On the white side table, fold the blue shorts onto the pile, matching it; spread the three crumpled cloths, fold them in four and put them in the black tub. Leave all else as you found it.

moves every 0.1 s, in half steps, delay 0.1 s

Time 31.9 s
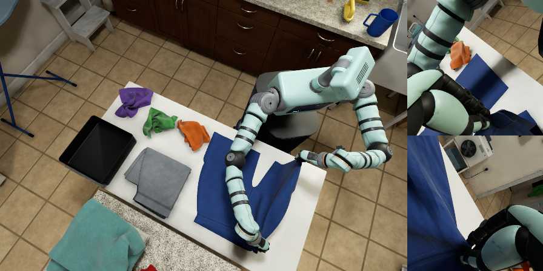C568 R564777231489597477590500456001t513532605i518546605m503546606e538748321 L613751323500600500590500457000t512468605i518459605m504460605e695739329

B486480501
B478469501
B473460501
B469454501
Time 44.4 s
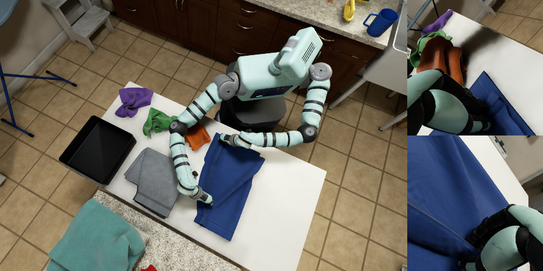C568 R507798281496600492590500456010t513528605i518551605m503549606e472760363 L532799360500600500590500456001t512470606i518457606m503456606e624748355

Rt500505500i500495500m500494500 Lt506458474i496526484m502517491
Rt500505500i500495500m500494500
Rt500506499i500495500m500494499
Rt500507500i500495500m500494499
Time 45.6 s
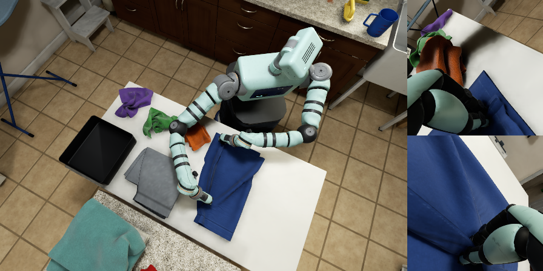C568 R507798281496600492590500456000t514532606i518543606m503541607e472760363 L532800360500600500590500456000t512466605i518459605m503460605e624748355

R498484504497500492500i497472483m502486490 L499478506
R496482505496500491500m502487491 L499472506
R496482505493500487500 L496472508
R495486506491500484500 L493476507
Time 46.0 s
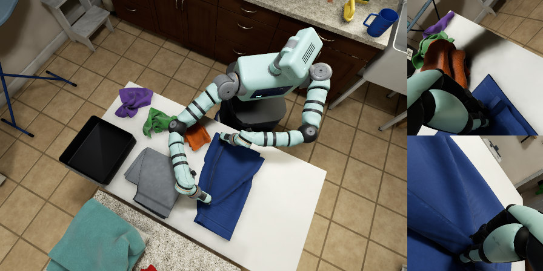C568 R507795281503599489590493456000t514533606i518543606m503537605e470760365 L532795361500600500590500456000t512466605i518459605m503460605e624745354

R491488509491500484500 L491478509
R491490509493500487500 L490482510
R495492506496500491500 L494488509
R498494504 L499494506
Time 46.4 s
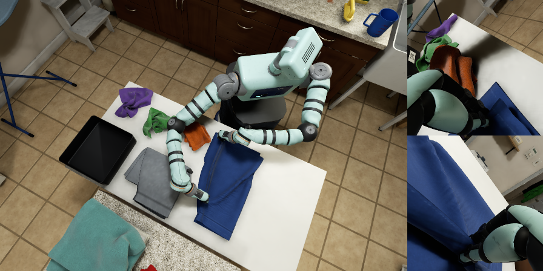C568 R505793282514598483588480457000t514533606i518544606m503537605e469762368 L529792363500600500590500456000t512466605i518459605m503460605e622743354

hold
R501496502500500500500
hold
hold
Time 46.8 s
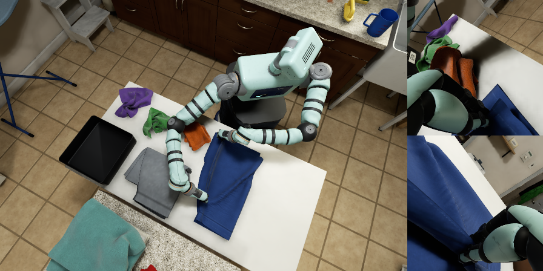C568 R505793282515597483588479457000t514533606i518544606m503537605e469762368 L529792363500600500590500456000t512466605i518459605m503460605e622743354

hold
R501498504496500495500 L496498508
R498500504496500491500 L492498513
R496502505493500487500 L487500517e485492503
R496502505492500486500 L486502518e484488505
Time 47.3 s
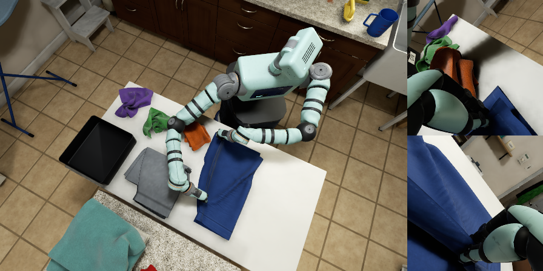C568 R505793282519596481587474458000t514533606i518544606m503537605e469765370 L528792364500600500590500456000t512466605i518459605m503460605e620742355

R496504505492500486500 L487506517e484492505
R496504505492500486500 L489508515e485494506
R496506505494500485500 L491510514e485496506
R496506505494500485500 L491512511e485498506
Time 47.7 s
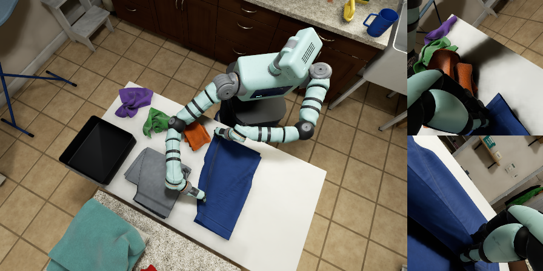C568 R504795282530592476583462460000t514533606i518544606m503537605e469769373 L525794367500600500590500456000t512466605i518459605m503460605e617740356

R496506505493500487500 L493512510
R496504505493500490500 L496512508
L499506506
R502498503499500498500
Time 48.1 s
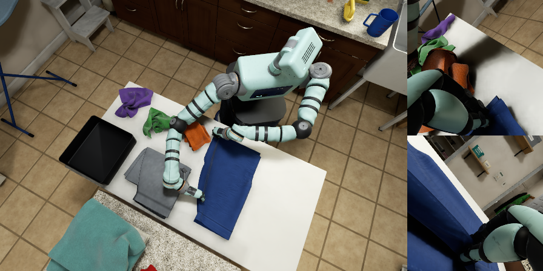C568 R503797283538588472580453462000t514534606i518544606m503537605e470773374 L523797368500600500590500456000t512466605i518459605m503460605e615741357

hold
R501496502
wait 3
Rt505544474i496472484m502488492 L501496504t506462476i496525485m502512492
R500494503t502528487i498486493m500501498 Lt503476488i498512494m501500498e496492501
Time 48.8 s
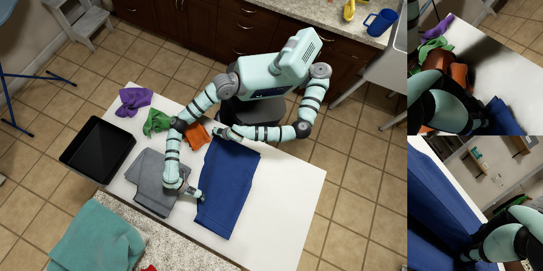C568 R503797283538588472580453462000t514534606i518544606m503537605e470773374 L523797369500600500590500456000t512466605i518459605m503460605e615741357

R498492504t499498500i500513502m500526503 L501496504t501509501i500484502m500476502
R498492504t499470500i500530501m499540502 Lt500534500i500462501m500462501
R498492504t498459498i497534499m500537500 L502494503t501542500i500464500m501465500
R498488504t499462497i498528497m501521498 L502490503i499470498m501479499
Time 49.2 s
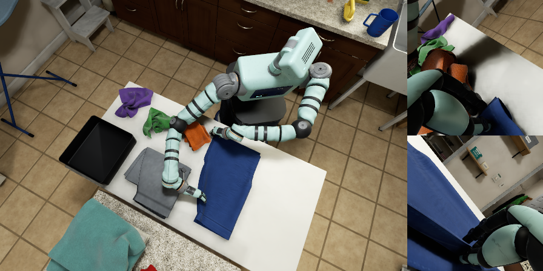C568 R502796283538588472580453462041t514515607i520567608m502570608e470773374 L523797369500600500590500456046t512488606i519430608m503429607e614739357

R497476507504500505500t499481497i498515497m501512497 L503480500t500516498i499488497m500489498
R499464508505500511500t501494499m501506499 L504470499t500504499i499495499m500495499
R499450508506500515500t500499500i499502500e479454495 L506458498
R500442510508500514500m500501500 L509450496500498500500t500499500
